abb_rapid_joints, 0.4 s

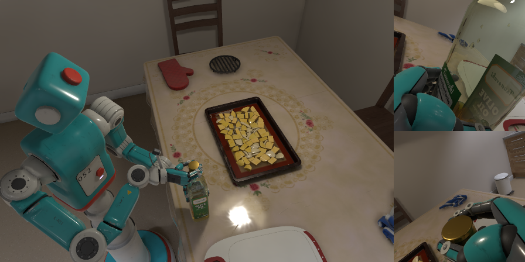R joints 64 8 -76 110 -5 -60 146, 354 159 1041, 23 95 -21, 97 -24 0, 16, tips 11 17 81, 15 42 82, 5 44 82, -7 30 39, -14 26 35. L joints -17 9 1 117 6 -16 85, 346 150 876, 74 -63 -23, -64 -77 1, 58, tips 10 -1 83, 14 -69 81, 3 -67 83, -7 -68 81, -19 -68 68. Torso joints 365. Camera 636 -228 1681, -39 57 -72, 86 51 -7
T_ROB_R: MoveAbsJ [63.5,8.1,-75.8,109.8,-4.9,-60.4,145.9], vmax, fine, tool0;
T_ROB_R: g_MoveTo 16.2;
T_ROB_R: Set_thumb [11.1,16.9,81.3];
T_ROB_R: Set_index [15.4,42.4,82.2];
T_ROB_R: Set_middle [5.2,43.6,82.4];
T_ROB_R: Set_ring [-6.9,30.0,39.0];
T_ROB_R: Set_little [-13.8,26.0,34.8];
T_ROB_L: MoveAbsJ [-17.1,9.2,1.0,116.6,5.9,-15.9,85.4], vmax, fine, tool0;
T_ROB_L: g_MoveTo 57.7;
T_ROB_L: Set_thumb [10.4,-0.5,82.8];
T_ROB_L: Set_index [14.3,-69.1,81.1];
T_ROB_L: Set_middle [3.3,-67.1,82.9];
T_ROB_L: Set_ring [-7.5,-68.0,80.7];
T_ROB_L: Set_little [-18.6,-67.7,68.1];
Set_torso [364.9];

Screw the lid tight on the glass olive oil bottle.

T_ROB_R: MoveAbsJ [61.3,2.8,-75.8,109.3,-11.4,-72.3,147.3], vmax, fine, tool0;
T_ROB_R: g_MoveTo 1.3;
T_ROB_R: Set_thumb [15.7,53.3,56.8];
T_ROB_R: Set_index [12.5,22.4,72.7];
T_ROB_R: Set_middle [2.8,23.9,71.3];
T_ROB_R: Set_ring [-6.8,28.7,39.1];
T_ROB_R: Set_little [-13.2,26.1,35.5];
T_ROB_L: MoveAbsJ [-17.0,9.1,1.0,116.3,6.1,-15.8,85.6], vmax, fine, tool0;
T_ROB_L: g_MoveTo 43.0;
T_ROB_L: Set_thumb [14.1,-48.4,69.8];
T_ROB_L: Set_index [12.4,-43.1,83.1];
T_ROB_L: Set_middle [2.8,-50.9,82.6];
T_ROB_L: Set_ring [-7.4,-62.7,81.7];
T_ROB_L: Set_little [-18.5,-67.7,68.1];
